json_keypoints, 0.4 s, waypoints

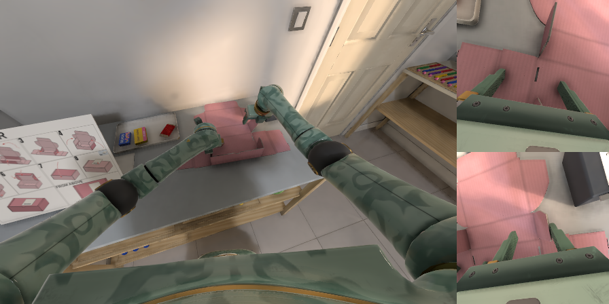R 685 -161 842, 39 15 -91, 14 -99 -10, 65. L 582 57 798, 49 7 -87, 14 -99 0, 108. Base. Camera 139 -5 1356, 58 -4 -81, -8 -100 0
{"right": {"points": [638.8, -178.9, 951.1, 679.7, -118.8, 846.4, 691.3, -203.0, 837.5]}, "left": {"points": [522.4, 48.6, 901.9, 590.6, -6.6, 798.0, 572.7, 120.3, 797.9]}, "base": [0.0, 0.0, 0.000]}

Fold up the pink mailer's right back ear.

{"right": {"points": [636.2, -143.7, 947.7, 674.2, -78.3, 848.1, 685.4, -146.0, 832.7]}, "left": {"points": [520.1, 48.9, 888.5, 588.6, -6.7, 784.9, 571.3, 120.3, 784.7]}}
